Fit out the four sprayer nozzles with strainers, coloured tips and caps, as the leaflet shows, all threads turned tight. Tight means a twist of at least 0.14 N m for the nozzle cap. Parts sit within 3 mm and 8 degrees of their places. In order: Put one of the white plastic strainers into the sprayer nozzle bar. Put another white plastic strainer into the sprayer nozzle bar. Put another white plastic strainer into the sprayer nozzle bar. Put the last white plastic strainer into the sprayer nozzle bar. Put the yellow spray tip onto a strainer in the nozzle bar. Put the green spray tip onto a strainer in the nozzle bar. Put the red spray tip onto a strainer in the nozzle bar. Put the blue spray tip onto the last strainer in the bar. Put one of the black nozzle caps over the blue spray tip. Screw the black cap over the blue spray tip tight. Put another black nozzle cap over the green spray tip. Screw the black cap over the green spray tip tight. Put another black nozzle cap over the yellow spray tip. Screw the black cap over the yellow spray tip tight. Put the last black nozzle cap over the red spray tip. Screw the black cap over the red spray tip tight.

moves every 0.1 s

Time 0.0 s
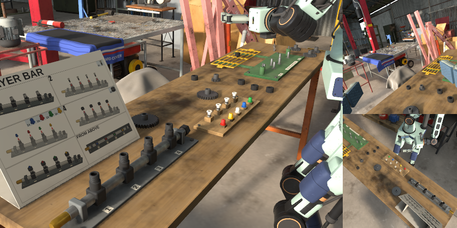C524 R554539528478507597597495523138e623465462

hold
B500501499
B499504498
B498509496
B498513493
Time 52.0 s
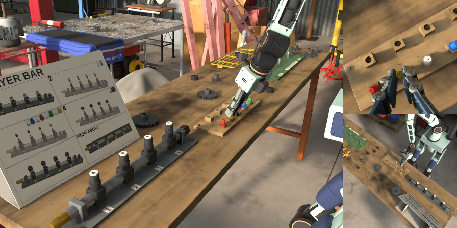C524 R550617526469589534574500567012e608478518

R498473497
R495464495500498499500
R489462488500495499500
R482466481500493499500
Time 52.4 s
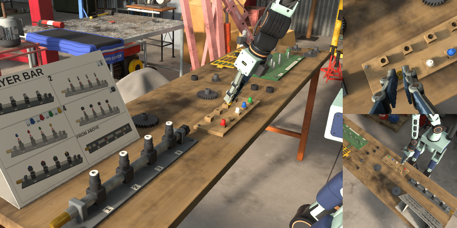C524 R547602522469589533571499571012e608463502

R475475473499491499500
R469483466499489500500
R466491463499487500500
R464497461499486500500
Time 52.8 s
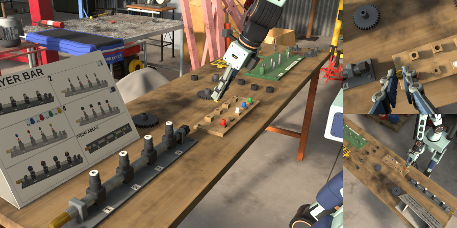C524 R533596507464590526557499582012e600456487

R464500461499486500500
R465500462500486500500
R465499462500486501500e482506499
R465499461500487501500
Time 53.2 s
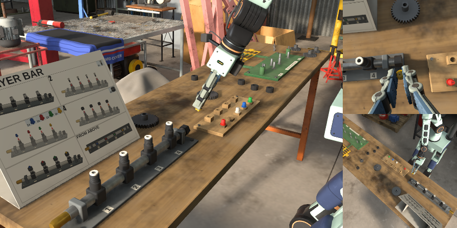C524 R517596490460590518539499592012e590457485

R467500463500487501500
R470500467500488502500
R478499476500491502500
R485499484500494501500
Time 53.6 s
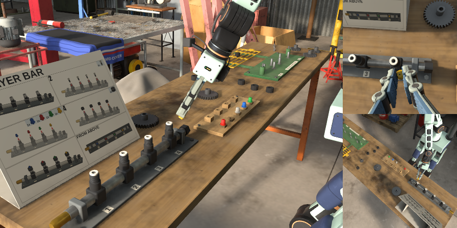C524 R505596477456589512524498597012e582460484

R493499492
R498500498
hold
hold
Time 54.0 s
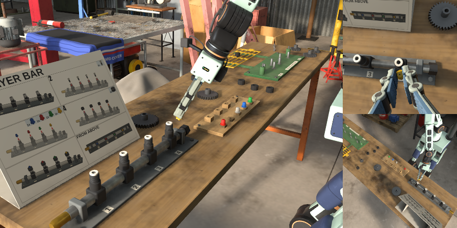C524 R504596476456589512523499597012e581461483

R495500501
R490501503
R486501504
R485501504
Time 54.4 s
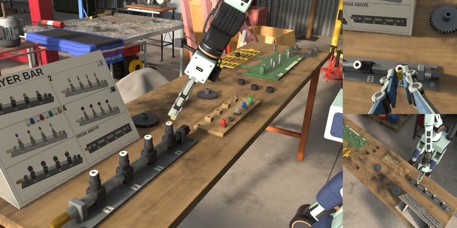C524 R499596478456589512523499597012e579462483

R489503503
R494505502
R497506501500500501500
R499506500
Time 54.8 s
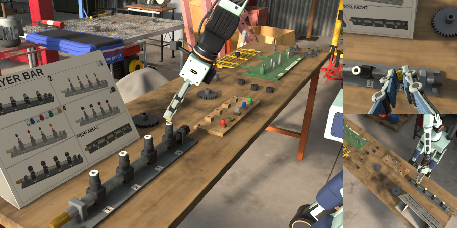C524 R497599478456589512523499597012e576464485

R500507500
R501506500
R500504500
R500501500
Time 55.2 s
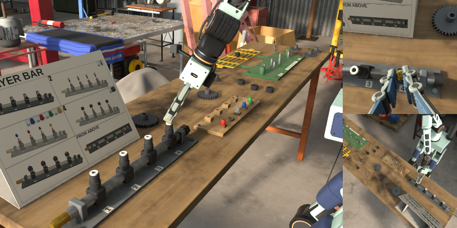C524 R497600478455589512523499597012e575466487

hold
hold
R500501500500500500527
hold
hold
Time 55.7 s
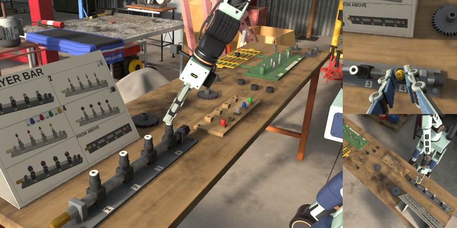C524 R497601478455589511523499597025e575466487

hold
hold
hold
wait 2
R500493500
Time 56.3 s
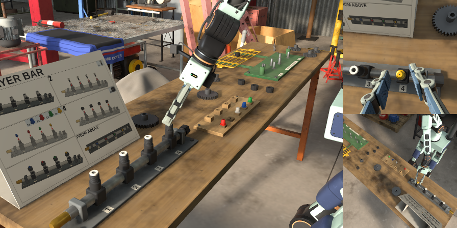C524 R497600478455589511523499597040e575466487

R503486503500501500500
R513485514500504499500
R524488526499508498500
R530492534499511499500e525487498
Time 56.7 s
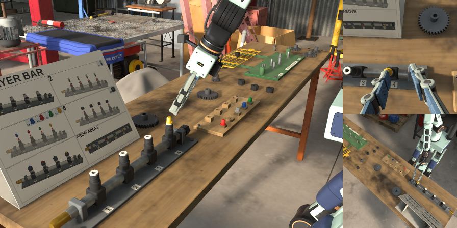C524 R504594486458589515531499595040e582460483

R535496539500513499500e524490501
R536499540500513498500e521492501
R536500540500512498500
R536501540500512499500
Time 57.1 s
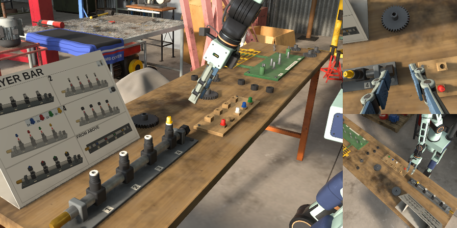C524 R518593501462590521546499589040e592456483

R537501541500513499500
R536500540501513499500
R535501539501513499500
R535501540501513500500
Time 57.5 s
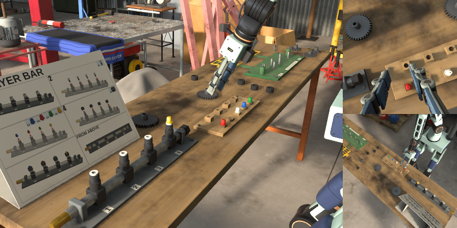C524 R536594521468590529565499576040e599455484

R535501540501513500500
R536502540501513500500
R535505539502513500500
R535510539502513501500
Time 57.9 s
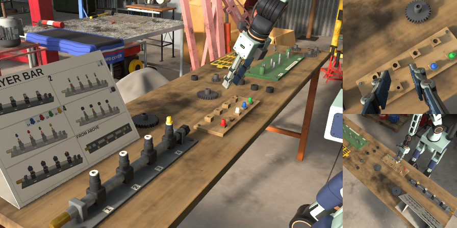C524 R550595536473590535577498564040e606456489

R535514539502513501500
R533519537502513501500
R532523535502513501500
R529525532502512502500
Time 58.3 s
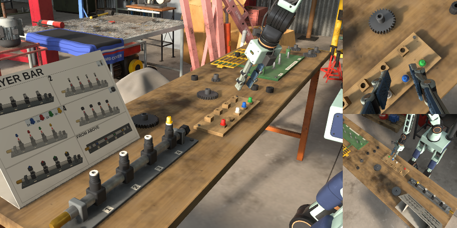C524 R567604554479588543589499546040e616463503

R527525529503511502500
R519519522502508501500
R511511513501505501500
R506505506501502500500
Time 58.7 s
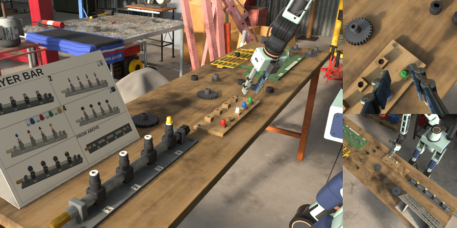C524 R574611562482587546593500537040e624472514

hold
hold
hold
R500505501
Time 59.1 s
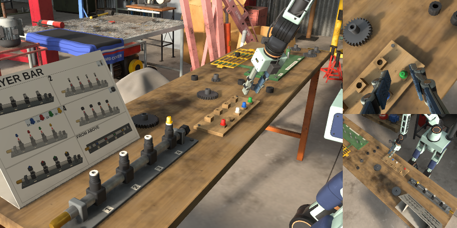C524 R575612562482587547593499537040e624473514

R501510502
R501514502
R501514501
R500512501
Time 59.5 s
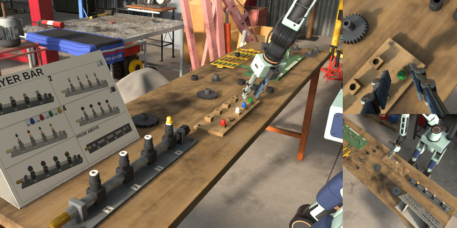C524 R575617563482587547593499537040e625478518

R500510501e506512509
R500506500
hold
hold
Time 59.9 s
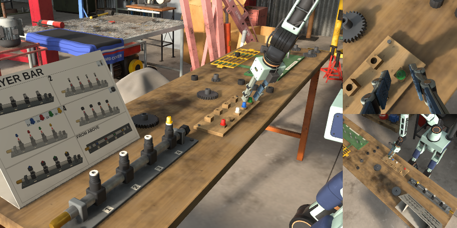C524 R575619563482587547593499537040e627481521

R500500500500500500460
hold
hold
hold
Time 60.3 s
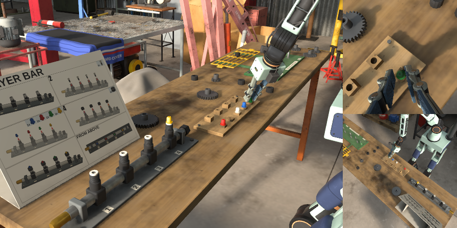C524 R575620563482587547593499537016e627481521

hold
hold
hold
hold
R500492500
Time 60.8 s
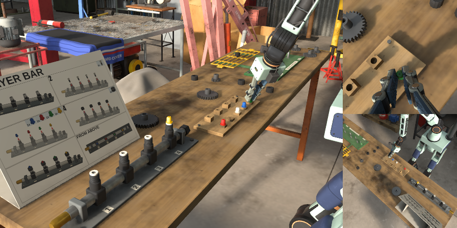C524 R575620563482587547593499537013e627481521

R500484500
R499472498
R497464496500499500500
R493460491499497499500
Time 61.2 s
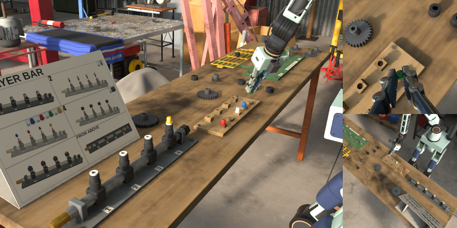C524 R574608562482586547593499537013e624470511

R489461486499496499500
R482466477499493499500
R476473469498491499500
R471484463498489498500
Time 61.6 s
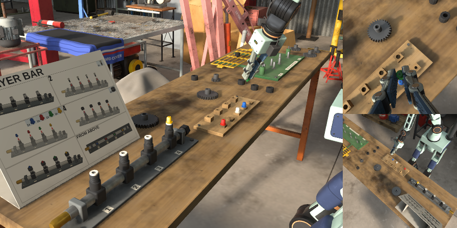C524 R567593552479588543589499546013e614456492

R468493459498488498500
R468498457498487499500
R468500458498487499500
R468500458498487499500
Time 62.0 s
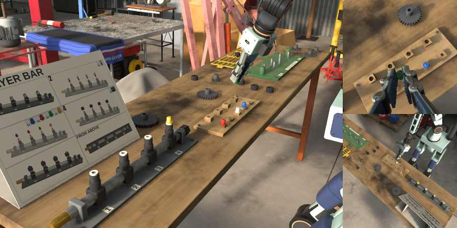C524 R553591534473589537578498562013e607453483

R467500457498486499500
R468500458498486500500
R468500458498487501500
R468500458499487501500e490501498
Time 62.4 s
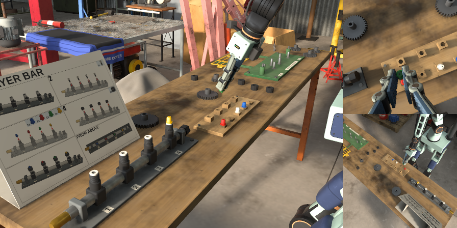C524 R538591516467590529564499577013e601452479

R467500458499487500500e489502499
R467500457499487501500e487503499
R467500457499487501500e485503499
R468499458500487502500e485504499
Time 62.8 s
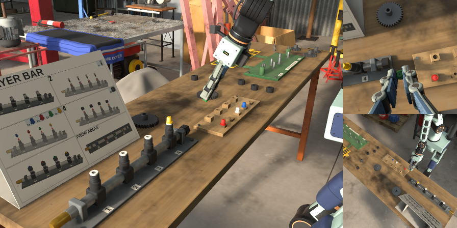C524 R523591497462590521548500588013e595453478

R468500458500486502500e484505500
R467500457500486502500e482507501
R467500458500487502500e481508502
R467502459500487502500
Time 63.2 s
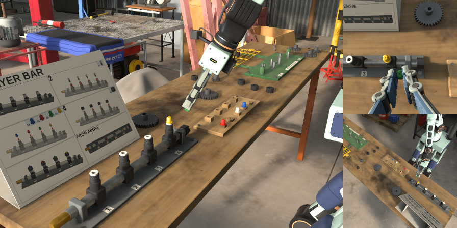C524 R509592478456589514529500596013e587456478

R467504458500487503500
R469507459500488503500
R473509464501489503500
R480507474501491503500
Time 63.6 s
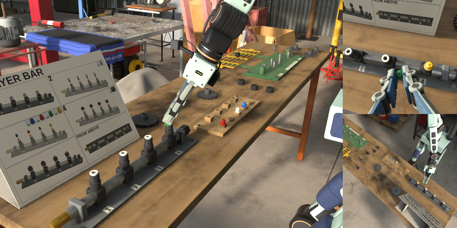C524 R496594463452588507513500599013e575463480

R487504485500495502500
R494502493
hold
R500500500500499500500
